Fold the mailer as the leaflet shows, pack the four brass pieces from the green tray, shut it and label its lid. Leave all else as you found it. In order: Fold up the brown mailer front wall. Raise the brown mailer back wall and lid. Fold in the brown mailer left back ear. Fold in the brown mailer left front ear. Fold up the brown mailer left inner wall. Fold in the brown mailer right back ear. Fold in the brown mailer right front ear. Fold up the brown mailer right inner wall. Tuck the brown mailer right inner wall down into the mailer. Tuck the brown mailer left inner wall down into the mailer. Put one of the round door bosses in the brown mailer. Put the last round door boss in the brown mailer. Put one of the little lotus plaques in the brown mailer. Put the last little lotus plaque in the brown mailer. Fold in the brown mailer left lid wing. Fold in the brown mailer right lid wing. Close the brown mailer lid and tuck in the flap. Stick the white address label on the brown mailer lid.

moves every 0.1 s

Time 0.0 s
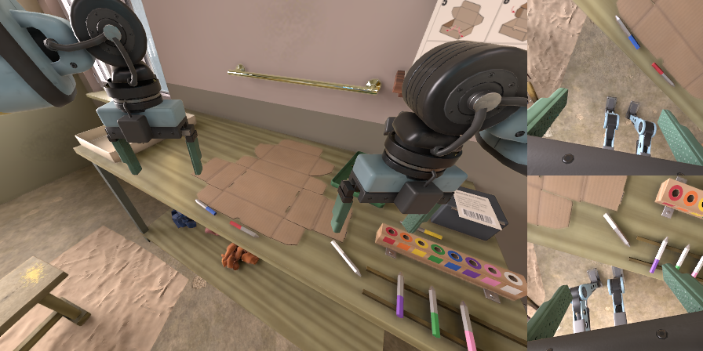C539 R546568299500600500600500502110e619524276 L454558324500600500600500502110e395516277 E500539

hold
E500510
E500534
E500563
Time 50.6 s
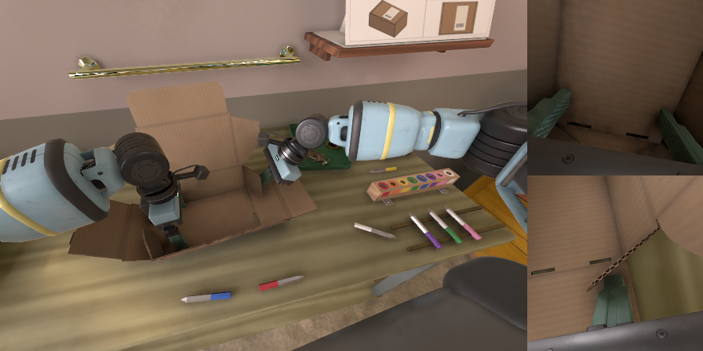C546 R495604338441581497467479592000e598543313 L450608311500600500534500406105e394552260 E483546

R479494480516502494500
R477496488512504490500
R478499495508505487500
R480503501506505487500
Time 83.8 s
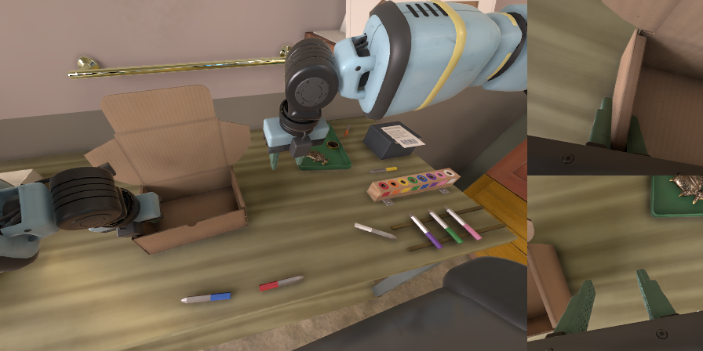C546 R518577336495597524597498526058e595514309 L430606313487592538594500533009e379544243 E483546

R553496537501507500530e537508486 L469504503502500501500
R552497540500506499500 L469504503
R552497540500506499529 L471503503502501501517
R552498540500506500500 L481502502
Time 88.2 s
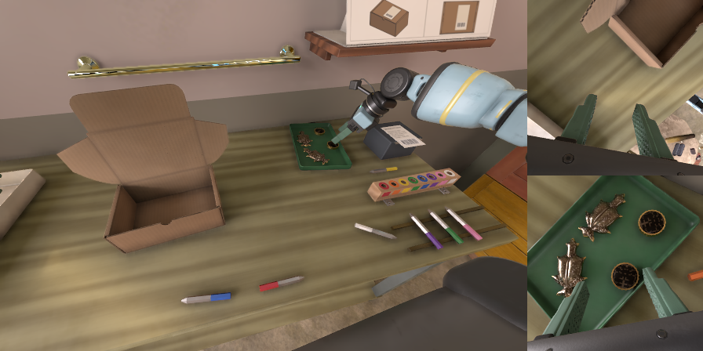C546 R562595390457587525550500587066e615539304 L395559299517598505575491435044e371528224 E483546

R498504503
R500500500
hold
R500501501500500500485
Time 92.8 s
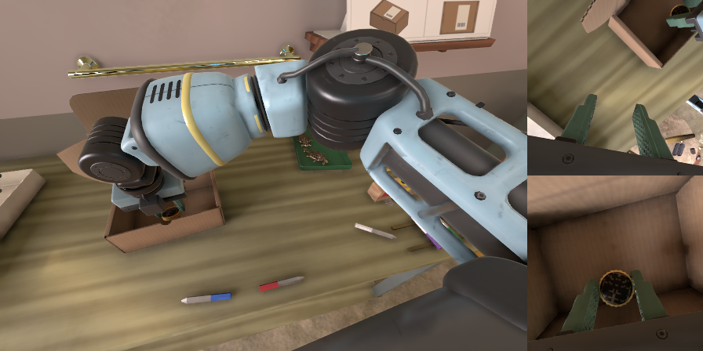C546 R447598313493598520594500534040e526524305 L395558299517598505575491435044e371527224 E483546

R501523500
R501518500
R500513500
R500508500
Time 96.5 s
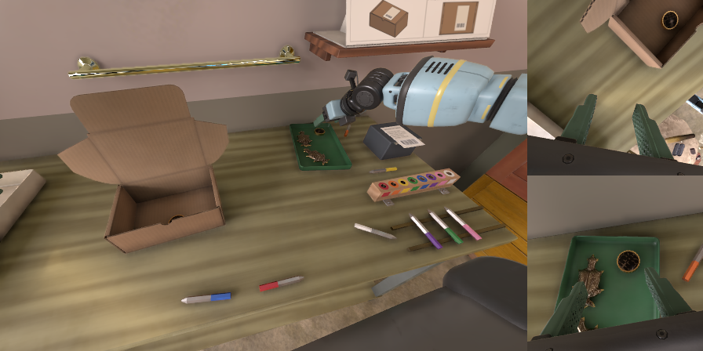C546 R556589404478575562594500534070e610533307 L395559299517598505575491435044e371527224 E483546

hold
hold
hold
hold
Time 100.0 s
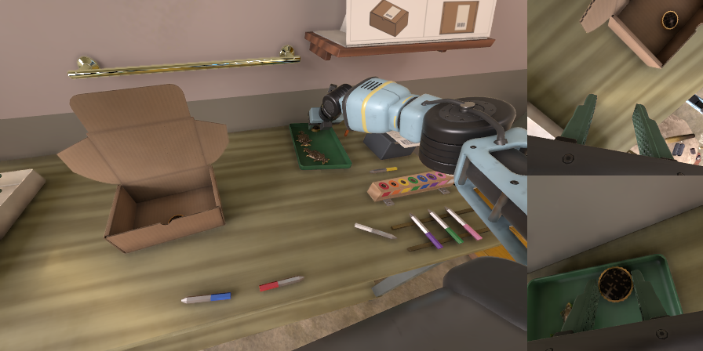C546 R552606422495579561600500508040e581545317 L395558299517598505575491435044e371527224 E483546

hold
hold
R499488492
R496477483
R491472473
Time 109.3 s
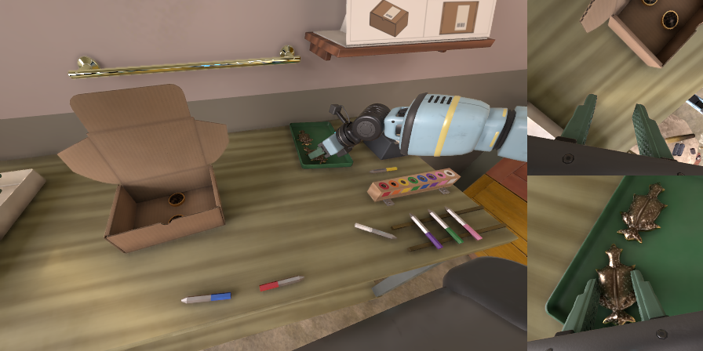C546 R544606380459581543572500570039e617539302 L395558299517598505575491435044e371527224 E483546

Re504516497
Re503517498
Re503518497
Re502518497
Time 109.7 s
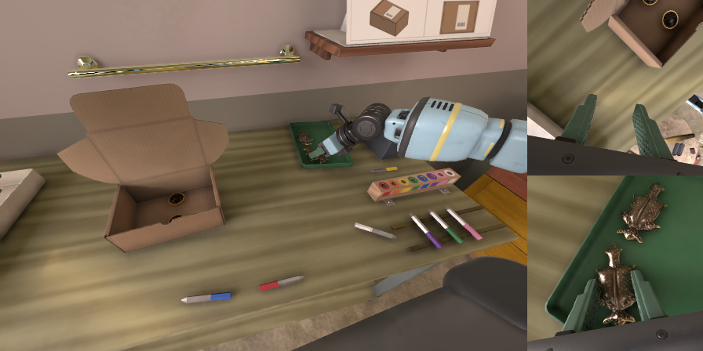C546 R544606380459581543572500570039e619546301 L395558299517598506575491435044e371527224 E483546

R501504500e501515498
Re501516498
Re501516497
Re500516497
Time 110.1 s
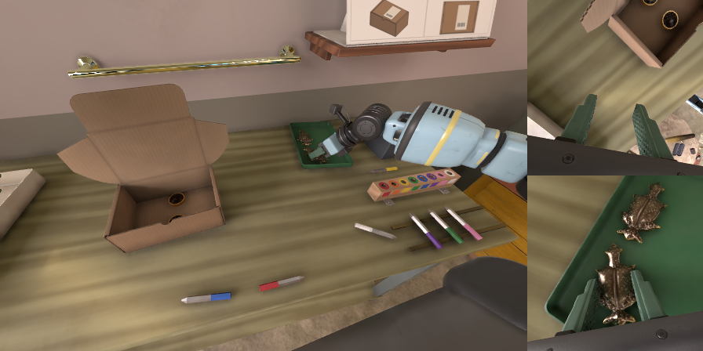C546 R544606380459581543572500570039e620552300 L395558299517598506575491435044e371527224 E483546

R501499497
R500487491
R496475483
R489471475499501500500
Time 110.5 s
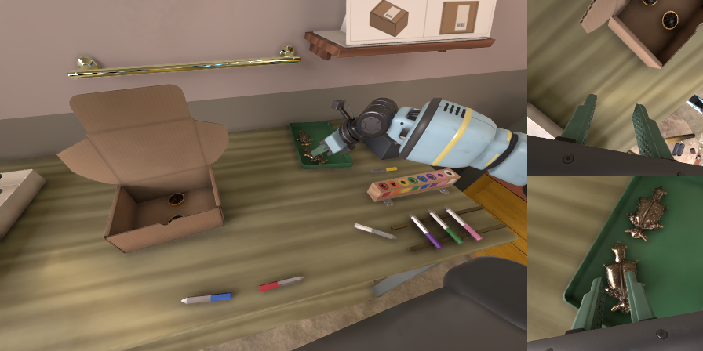C546 R543599374459581543572499570026e622553298 L395559299517598505575491435044e371527224 E483546

R482475470499502500500
R484486480499502500500
R493495493
hold
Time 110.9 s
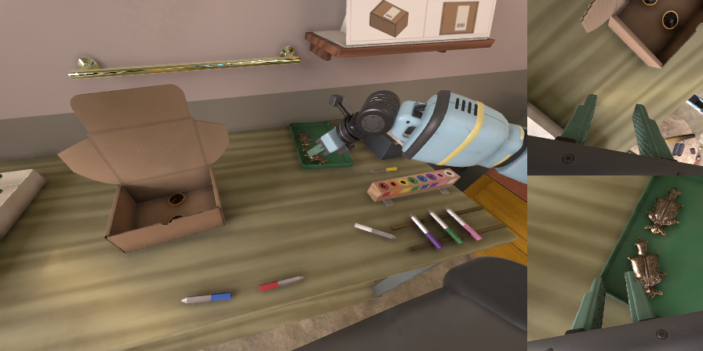C546 R539594367461581543574500568026e623551298 L395559299517598505575491435044e371527224 E483546

hold
R505507513500503500519
R510513526501505500532
R511517528501505500500
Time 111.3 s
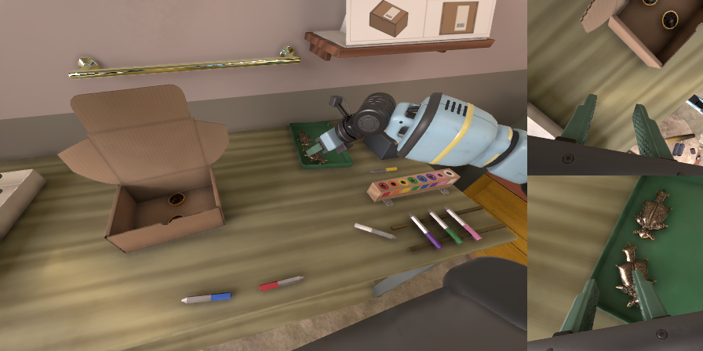C546 R541598374463581545577500564049e621552299 L395559299517598505575491435044e371527224 E483546

R509515522501504500500
R506515514501503500500
R503515508
R502514504500501500500
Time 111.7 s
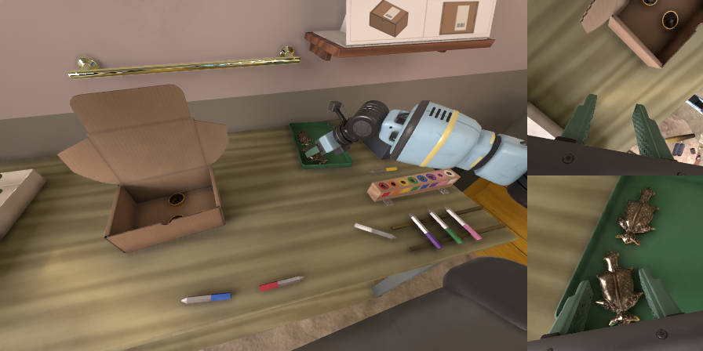C546 R543604380464581547579499562058e619555300 L395559299517598505575491435044e371527224 E483546

R501513501
R500509500
R500503499500500500497
R500503499
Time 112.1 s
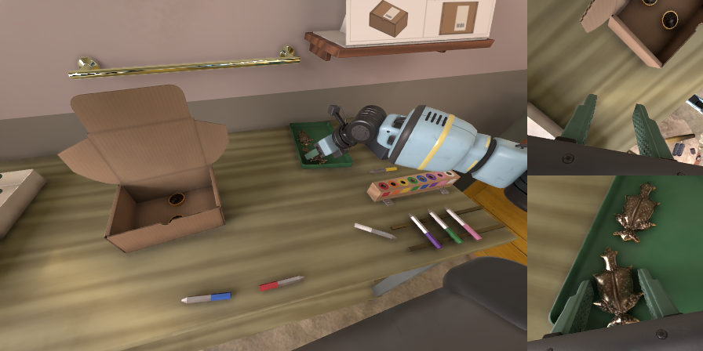C546 R543606380464580547579500561055e618556301 L395559299517598505575491435044e371527224 E483546

R500503500500500499497
hold
R500503500499500499497
hold
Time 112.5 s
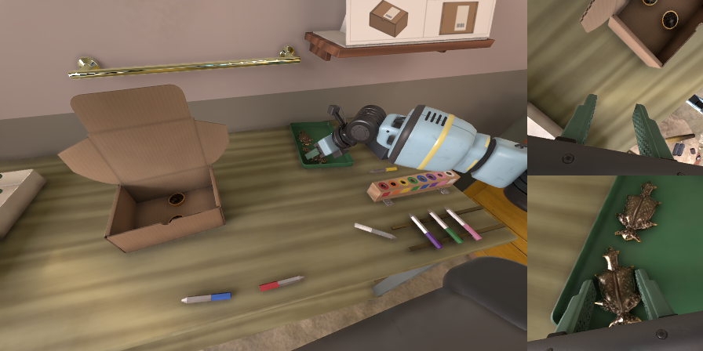C546 R543606380464581547579500561049e618556301 L395559299517598505575491435044e371527224 E483546

R501503500500500500497
hold
R501503500500500499497
hold
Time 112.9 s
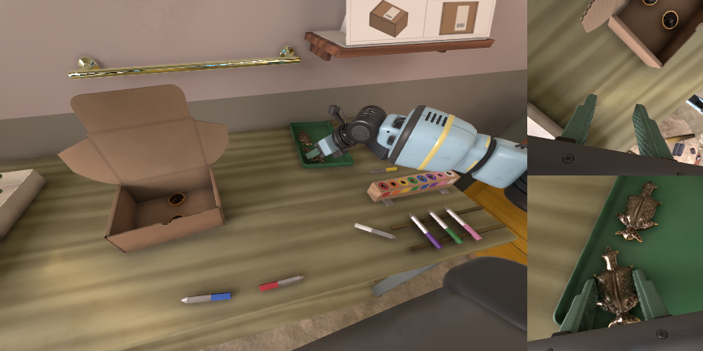C546 R543606380464580547579500562043e618556300 L395559299517598505575491435044e371527224 E483546

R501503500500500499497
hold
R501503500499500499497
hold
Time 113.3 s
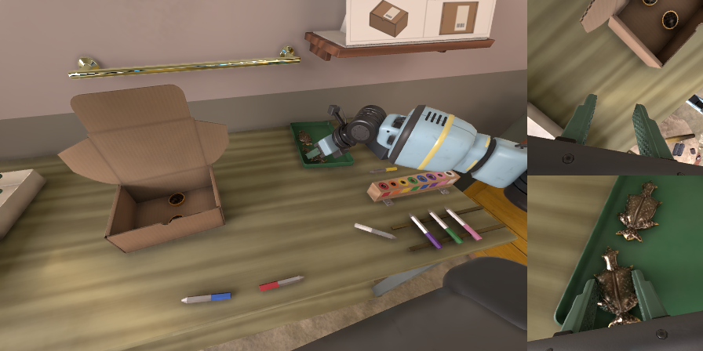C546 R543606380464581547579500562041e618556301 L395559299517598505575491435044e371527224 E483546

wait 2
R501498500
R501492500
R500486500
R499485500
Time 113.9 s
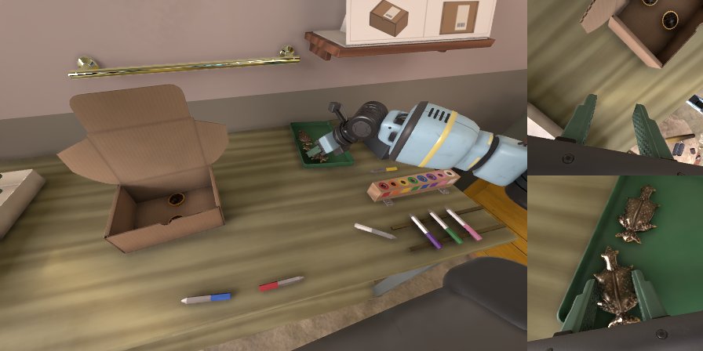C546 R543603380464581546579499562041e618555300 L395559299517598505575491435044e371527224 E483546

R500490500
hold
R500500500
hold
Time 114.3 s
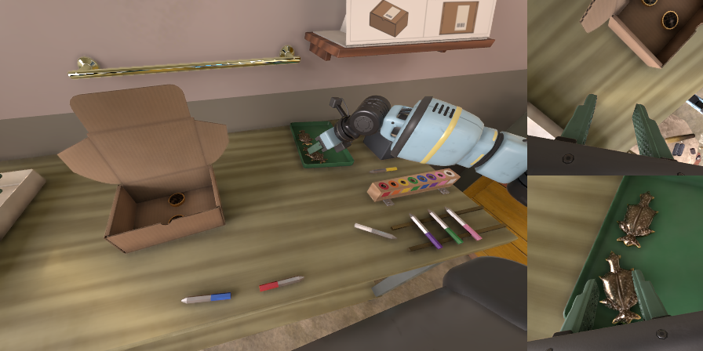C546 R543601380464581547579499562039e618554301 L395559299517598505575491435044e371527224 E483546

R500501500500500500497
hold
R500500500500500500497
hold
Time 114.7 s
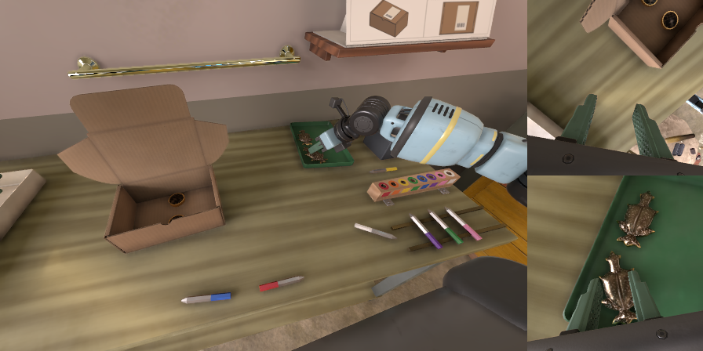C546 R543601380464581546579499562033e618554301 L395559299517598505575491435044e371527224 E483546

R500500500500500500497
hold
R500502500497500498518
R501504500490500493500e485494512
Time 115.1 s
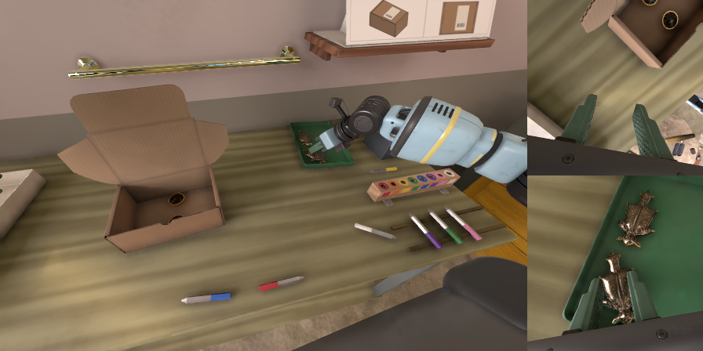C546 R543601380465582545579499562035e618554301 L395559299517598505575491435044e371527224 E483546

R501506501485499488525e475491519
R501506502483499487500e468491522
R500508501482499486500
R500507501482500486500
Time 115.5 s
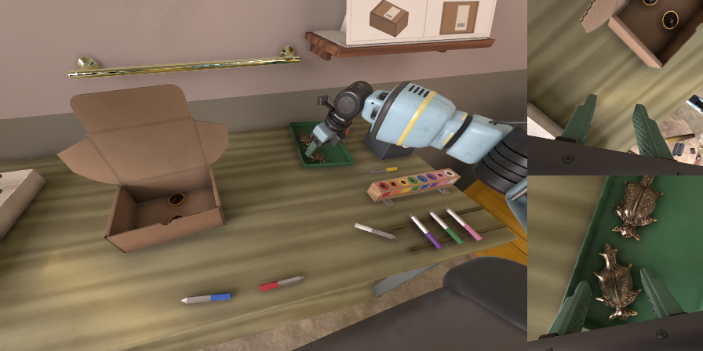C546 R544604381482595524578499563060e605551309 L395559299517598505575491435044e371527224 E483546

R499508500484500488500
R499507501487500490500
R500507500490500492500
R500507500493500494500
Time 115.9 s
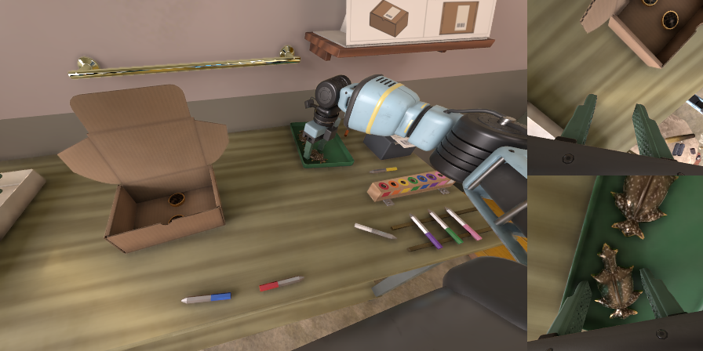C546 R543607381497600504577500563060e590550315 L395559299517598505575491435044e371527224 E483546

R500506500496500496500
hold
R500504500500500500466
hold
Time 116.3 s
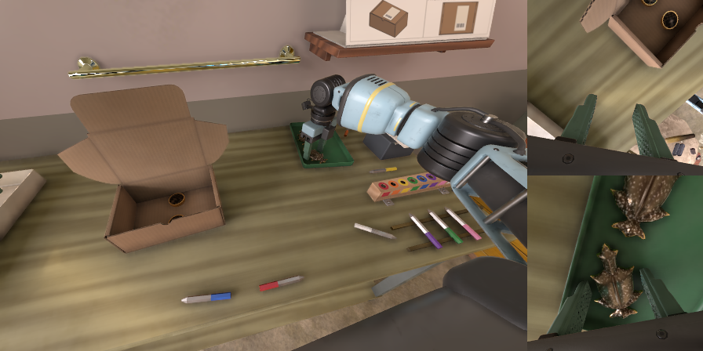C546 R543608381500600500577500563057e586550316 L395559299517598505575491435044e371527224 E483546

hold
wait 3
R501502501
R501499501
R501496501
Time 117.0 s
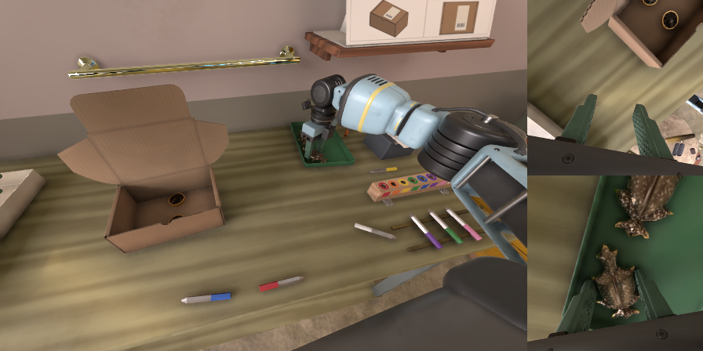C546 R543607381500600500577500563048e586550316 L395559299517598505575491435044e371527224 E483546

R500494500
hold
R500498500
hold
hold
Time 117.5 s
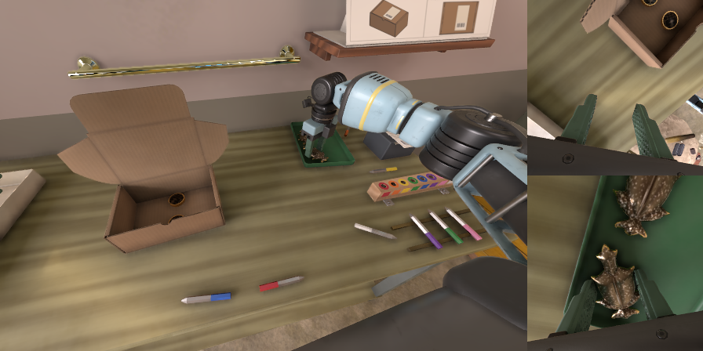C546 R543606381500600500577500563048e586549316 L395559299517598505575491435044e371527224 E483546

R500494500505500493500
R499489500510500487500
R495484498511500487500
R491482496509501489500
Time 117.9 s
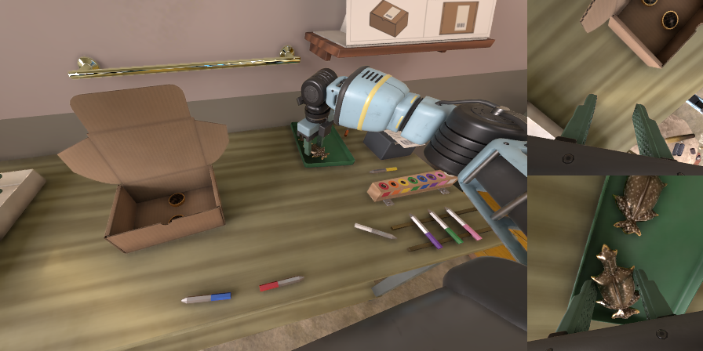C546 R542601380515598514576480562048e587546316 L395559299517598505575491435044e371527224 E483546

R484479493506501492500e490485503
R477477489503500494500
R470477482501501499500
R464480475499502503500
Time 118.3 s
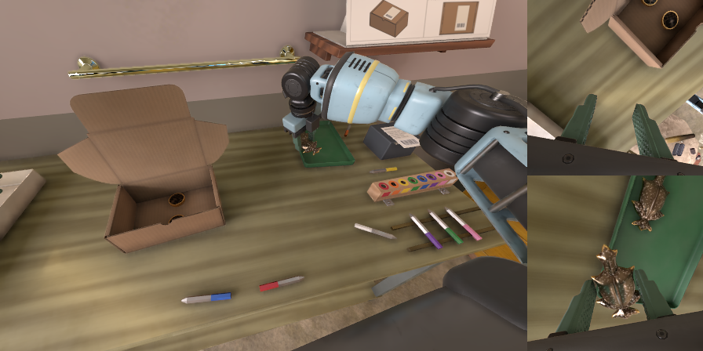C546 R532592374521596518576472559048e582541317 L395559299517598505575491435044e371527224 E483546

R462482470497503505500
R460484464496503506500e488494502
R460486460496504507500e491493501
R459487458496505508500
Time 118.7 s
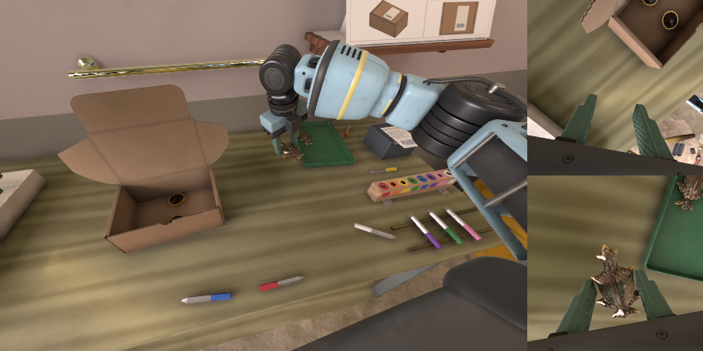C546 R515585358513598512581482556048e578539318 L395559299517598505575491435044e371527224 E483546

R460487458495505508500
R459487458495505508500
R458488460495505508500
R456490463495505508500e478497501
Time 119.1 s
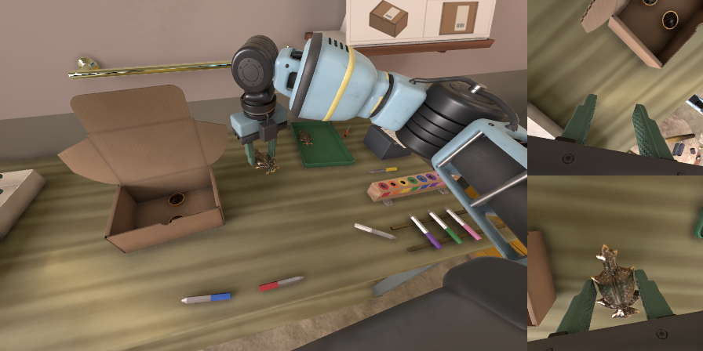C546 R498580340502600504586496551048e571539318 L395559299517598505575491435044e371527224 E483546

R453493468496505507500
R449496473496504507500
R445499478496504508500
R443501482496505508500
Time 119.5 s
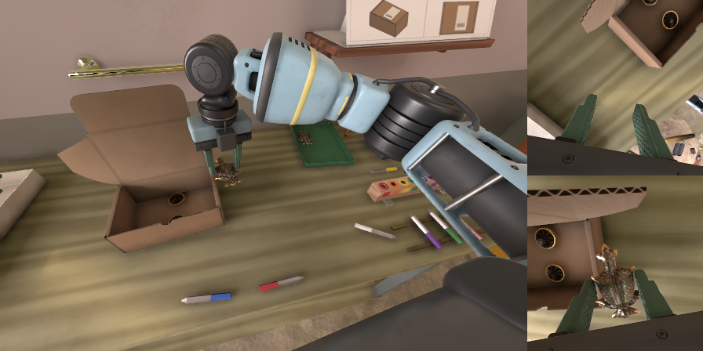C546 R476578329492600498589508545048e557539318 L395559299517598505575491435044e371527224 E483546

R442503484496505508500e460503492
R442503485496505508500
R442503486497505508500
R444505486497505508500
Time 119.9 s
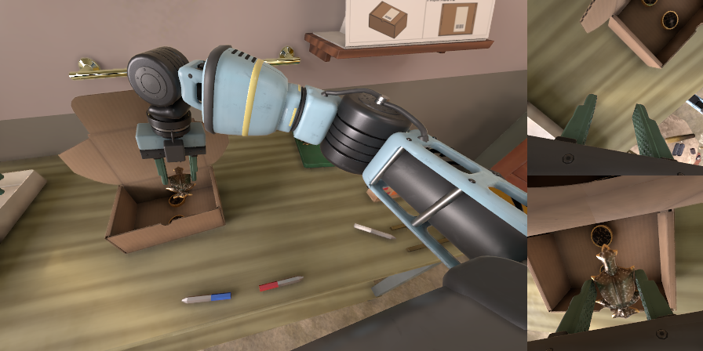C546 R451580322481598493591520537048e539541313 L395559299517598505575491435044e371527224 E483546

R449510487497504507500
R456516489498503505500
R466524492499502502500
R477532495501502500500e478511487
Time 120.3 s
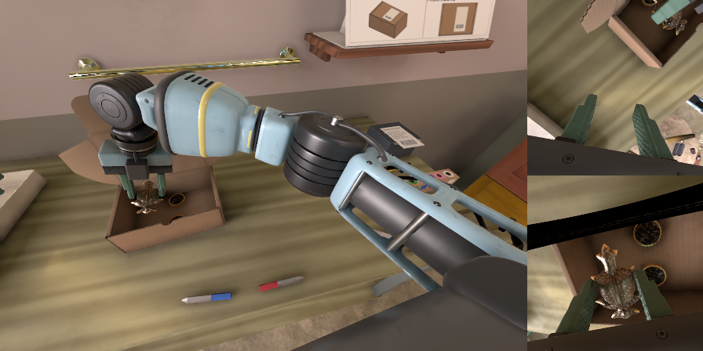C546 R434588317476597491591526532048e523545305 L395559299517598505575491435044e371527224 E483546

R487535497501501498500e486511490
R494535499501500498500
R498530500501500498500
R500525500501500498500
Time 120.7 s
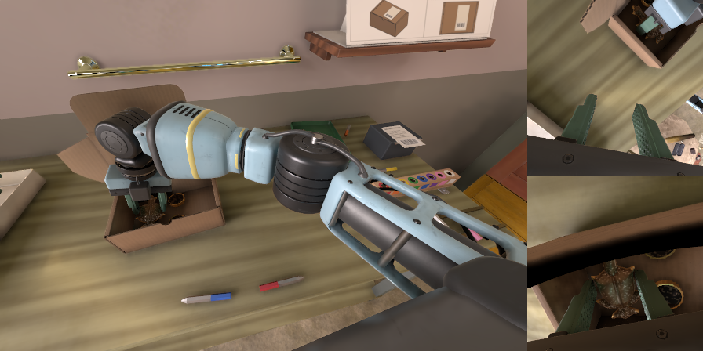C546 R431602316478597492592523532048e518550302 L395559299517598505575491435044e371527224 E483546

R500518500501500498500
R500513500
hold
R501502501500500500510
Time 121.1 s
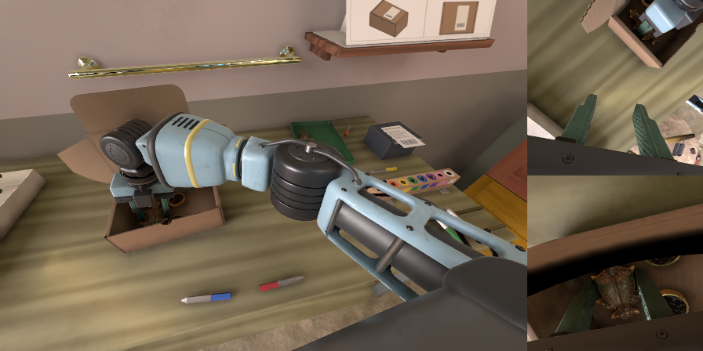C546 R431606316480598493592521532048e517553300 L395559299517598505575491435044e371527224 E483546

hold
R501502501
hold
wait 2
R502488501501500501500
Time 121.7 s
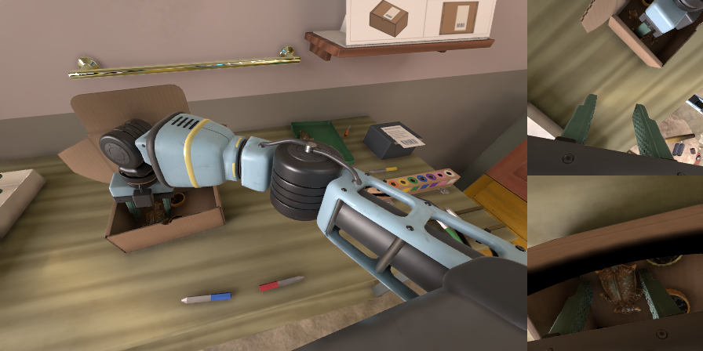C546 R431606316480598493592522532057e517552300 L395559299517598505575491435044e371527224 E483546

R503473501501501503500
R505461502502501505500
R509458503503501505500e520479515
R517459505504502504500
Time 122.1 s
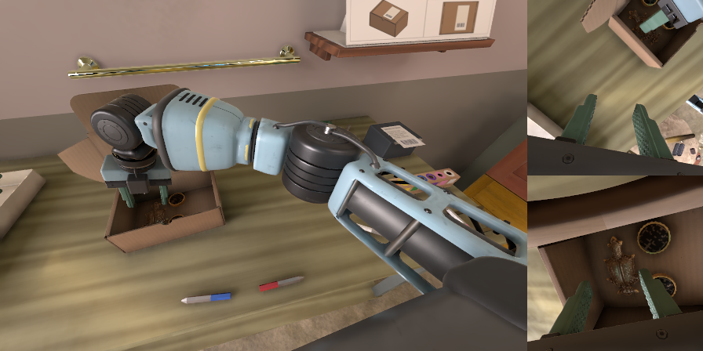C546 R433592317474597497591526532058e523546305 L395559299517598505575491435044e371527224 E483546

R528465508505503502500
R540475512507504500500
R550484515507504499500
R558491518508505498500e555493517
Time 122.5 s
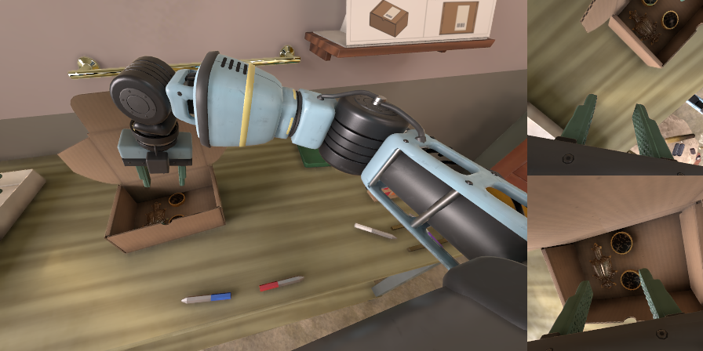C546 R449580322472596507592524530058e541541314 L395559299517598505575491435044e371527224 E483546

R563495520508505497500e557493513
R564496520508505497500e557494509
R563497521507505497500e555496505
R559500525507505496500e550498501
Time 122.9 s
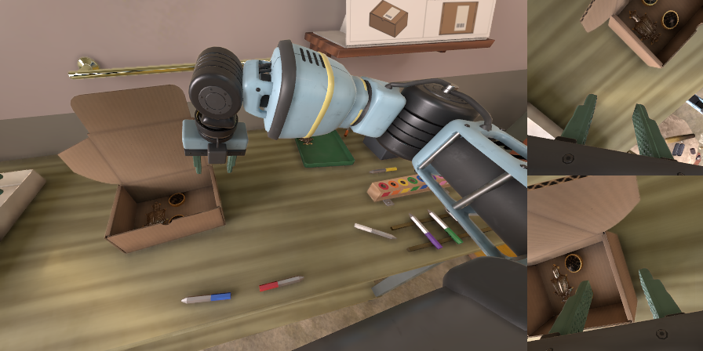C546 R476578331477595521595518525058e565538318 L395559299517598505575491435044e371527224 E483546

R554502531508505496494e544500498
R547507538508505496500e538501496
R542511545508505496495
R536513552508505497500
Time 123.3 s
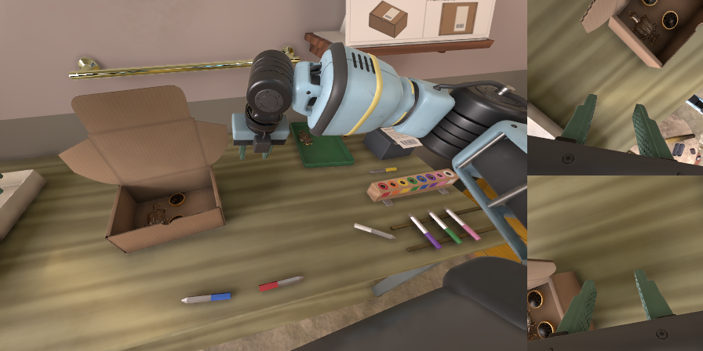C546 R496581347483593534597511520047e582539317 L395559299517598506575491435044e371527224 E483546

R532517556508505497494
R530516558508505497500
R530516558509505497495e506506499
R531516557509505497500e502505500
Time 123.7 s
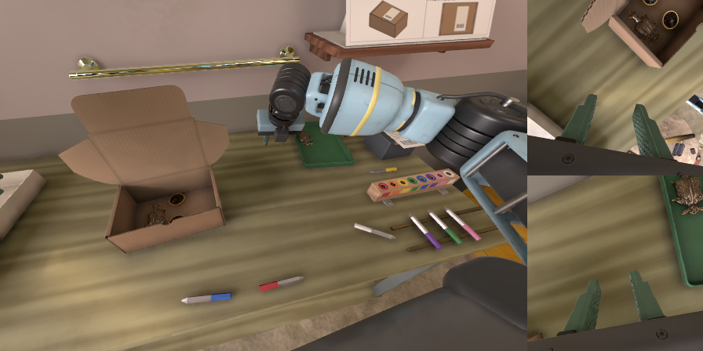C546 R509588371490589545599505513036e586543316 L395559299517598505575491435044e371527224 E483546

R532515556508505497496e500507500
R532514551507504498500e498507501
R533515545507503498500
R534512539506502499500
